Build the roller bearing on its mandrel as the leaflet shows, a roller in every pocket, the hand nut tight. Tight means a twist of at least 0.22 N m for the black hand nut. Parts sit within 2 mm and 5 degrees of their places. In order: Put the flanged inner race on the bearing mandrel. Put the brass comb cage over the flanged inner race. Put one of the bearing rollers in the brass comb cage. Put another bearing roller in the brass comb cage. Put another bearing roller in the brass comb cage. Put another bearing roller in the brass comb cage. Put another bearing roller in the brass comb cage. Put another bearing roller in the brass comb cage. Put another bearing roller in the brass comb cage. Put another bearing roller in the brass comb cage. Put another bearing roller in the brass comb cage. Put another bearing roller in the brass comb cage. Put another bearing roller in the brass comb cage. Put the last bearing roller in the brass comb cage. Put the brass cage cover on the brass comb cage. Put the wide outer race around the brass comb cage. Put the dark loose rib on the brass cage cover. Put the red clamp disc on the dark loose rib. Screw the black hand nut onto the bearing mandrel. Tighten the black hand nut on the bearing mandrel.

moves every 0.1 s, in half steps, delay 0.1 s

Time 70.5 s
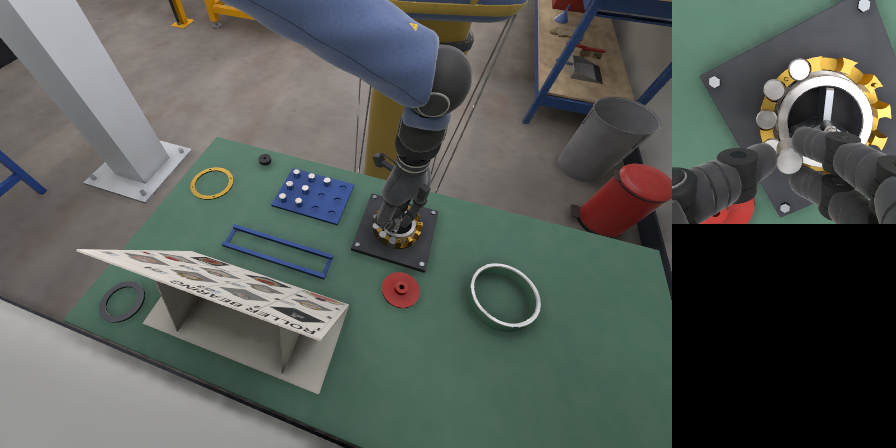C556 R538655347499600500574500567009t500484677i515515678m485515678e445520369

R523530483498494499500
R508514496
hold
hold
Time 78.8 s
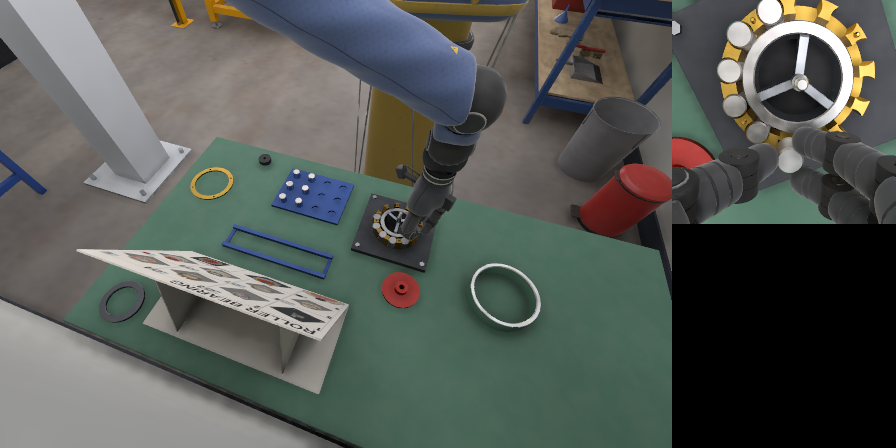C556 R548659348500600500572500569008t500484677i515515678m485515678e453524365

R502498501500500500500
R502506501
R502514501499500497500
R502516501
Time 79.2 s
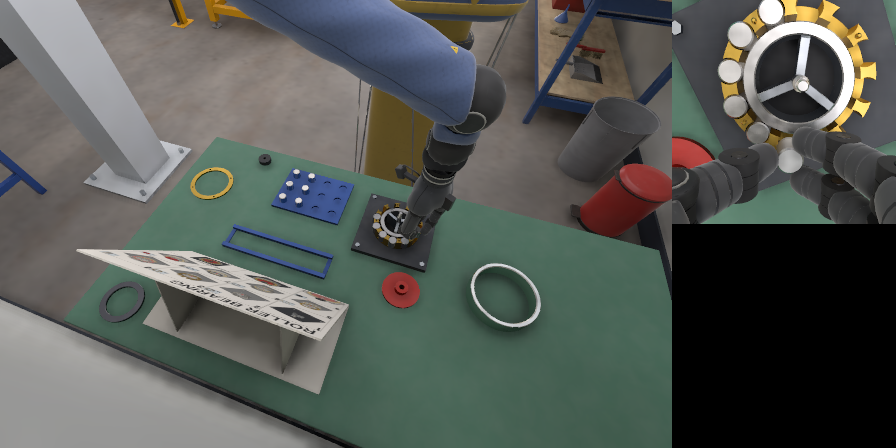C556 R548660348500600500572500570008t500484677i515515678m485515678e453525365

R502512501
R502506501
hold
hold
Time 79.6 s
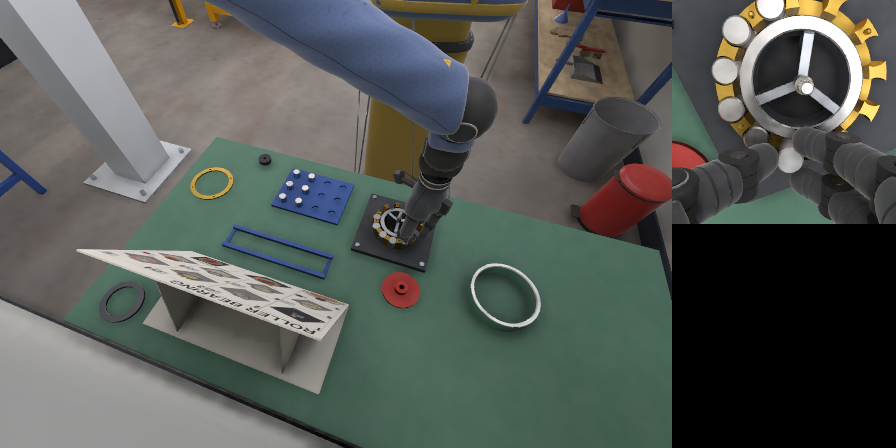C556 R548663348501600499572500570008t500484677i515515678m485515678e453527366

Rt500503499i500498499m500497499
Rt500501500i500499500m500499500
Rt500499500i500501500m500501500
Rt500498500i500502500m500502500
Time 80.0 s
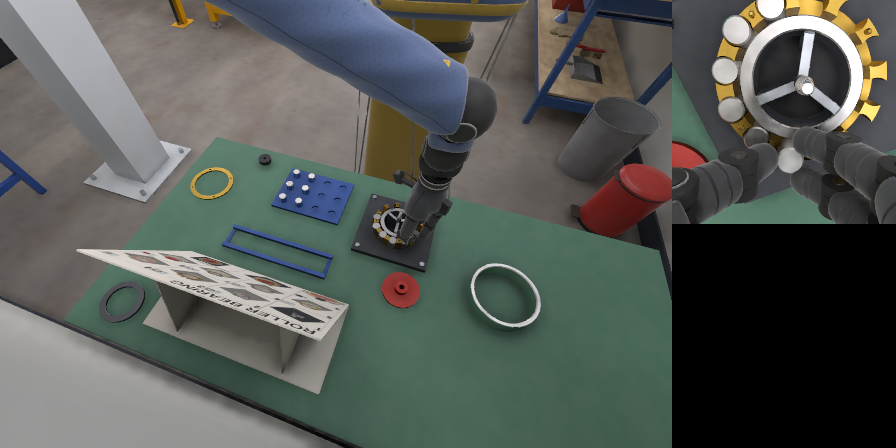C556 R548663348501600499572500570009t500484677i515516678m485516679e452527366

Rt500497500i500504500m500504500
Rt500496500i500505500m500505500
Rt500495500i500504500m500504500
Ri500502500
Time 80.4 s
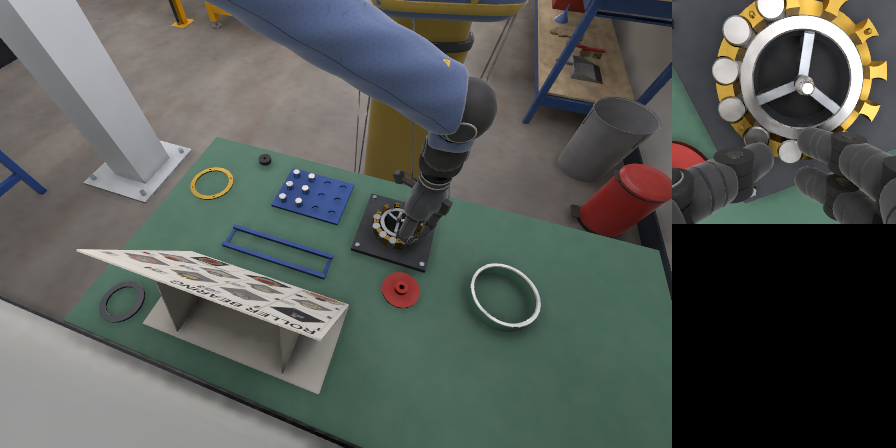C556 R548663348501600499572500570018t500480677i515520678m485521679e452527366

Rt500498499m500500499
hold
R501494503
R499470504
R493446508500502500500
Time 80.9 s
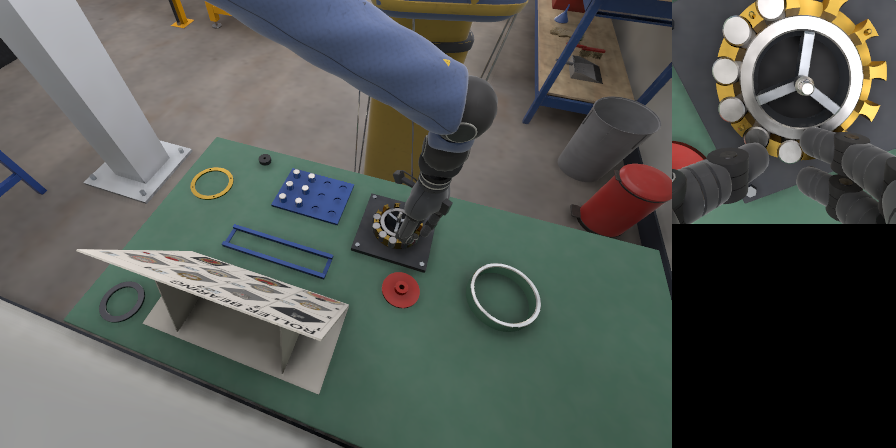C556 R547662348501600499572500570020t500478677i515521678m485520678e452525366

R471436517502508501500
R446442527502512501500e438460531
R426466535500516500500e425474543
R416496540502518501500e415496552
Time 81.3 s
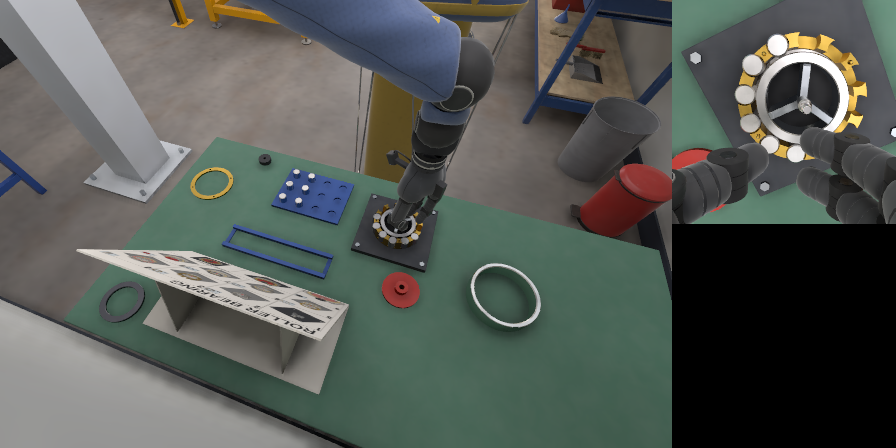C556 R538650352501600499576500564020t500478677i515521678m485520678e439517373

R413514541502518501500e418512558
R413522541502518501500e423514560
R416524540502518501500e425512562
R416522540500518500500
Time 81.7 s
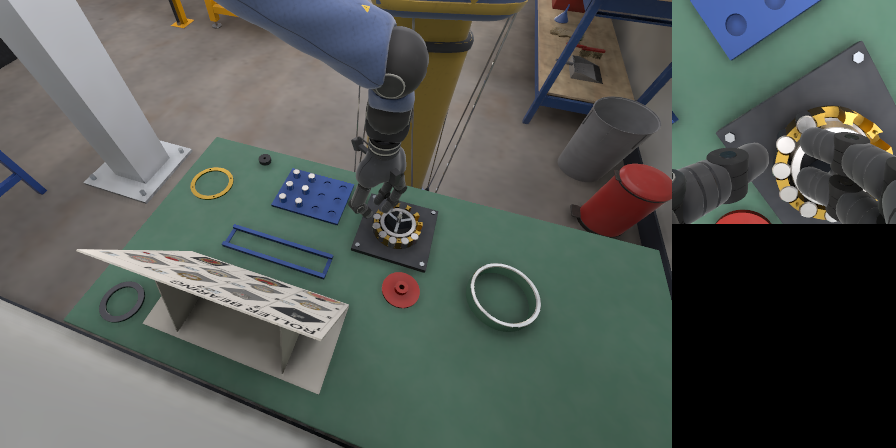C556 R518654361501600500585499553020t500478677i515521678m485520678e421519386

R413522541499518502500
R413522541499518502500
R416522540500518500500e431508579
R414522539500518500500e437502580
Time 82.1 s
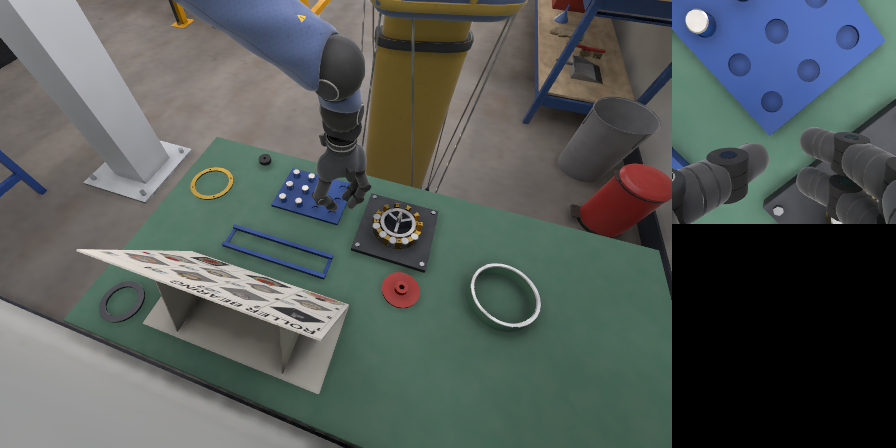C556 R498659369501600500591500541020t500478677i515521678m485520678e405522403

R414522539501518503500
R418520539501516503500
R430518534500514500500
R446514527500512500500
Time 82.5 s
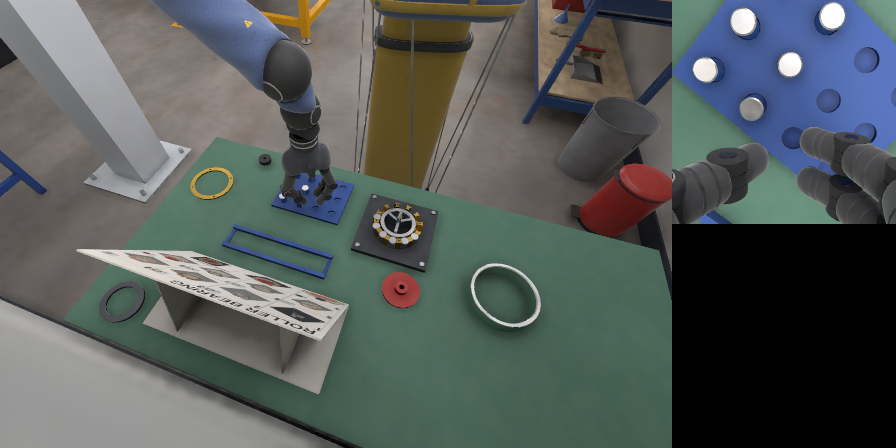C556 R478664378500600500596500528020t500478677i515521678m485520678e393523420

R471506515
R492500504
hold
hold
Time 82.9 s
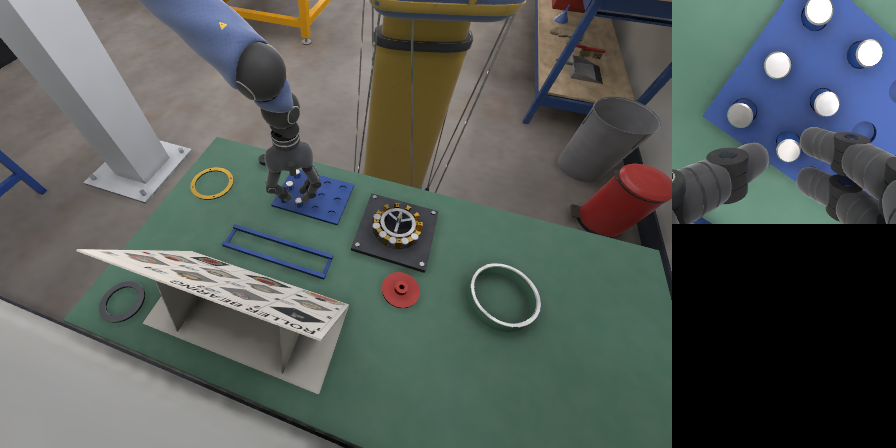C556 R472666380500600500597500525020t500478677i515521678m485520678e391524424

hold
hold
R503506503
R502518505e500508500
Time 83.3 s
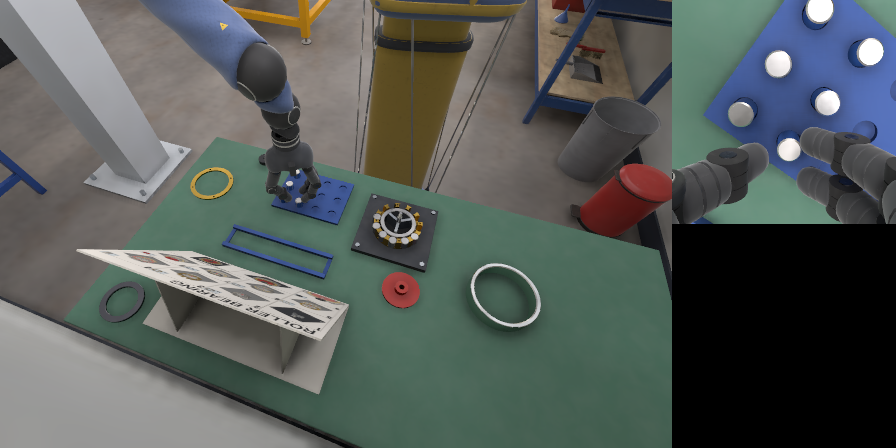C556 R473666380500600500597500525020t500478677i515521678m485520678e391524424

R501520503e503510499
R504516501e497508503
R503510503e496506505
Re499504504
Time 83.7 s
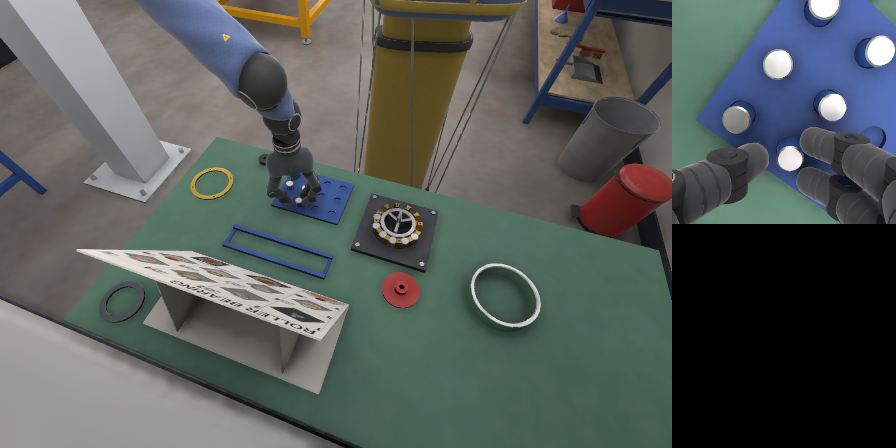C556 R473671381500600500597500525020t500478677i515521678m485520678e392526423

hold
hold
Rt500504500i500495500m500497500
Rt500505500m500496500
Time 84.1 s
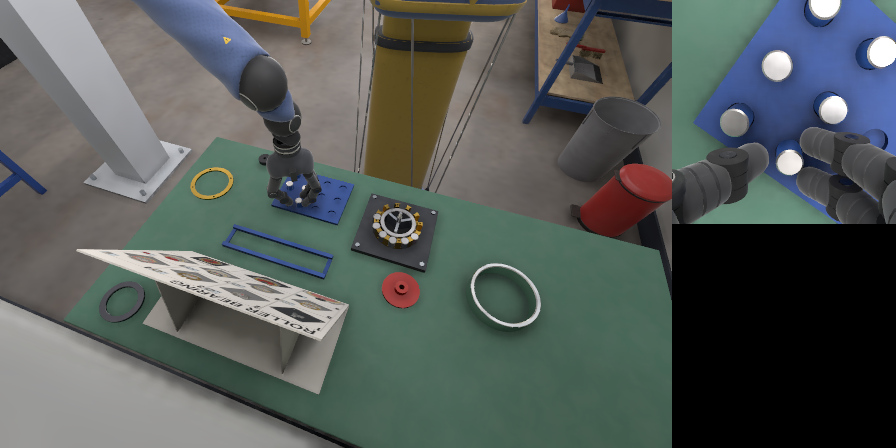C556 R473671381500600500597500525019t500478677i515520678m485520678e392526423

Rt500505500i500495500
Rt500505500i500494500m500496500
Rt500505500i500494500m500496500
Rt500499500i500494500m500501500
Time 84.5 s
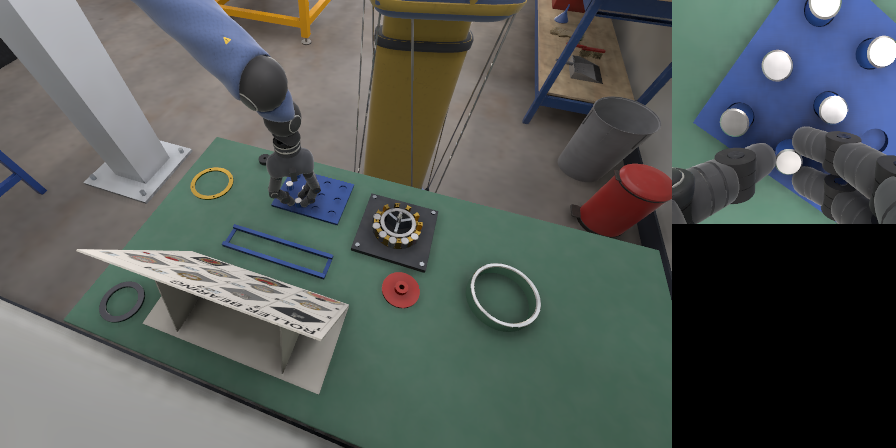C556 R473671381500600500597500525009t500483677i515514679m485517678e392526423

Rt500502499i500498499m500498499
Rt500504498m500497499
R504496501
R504488501
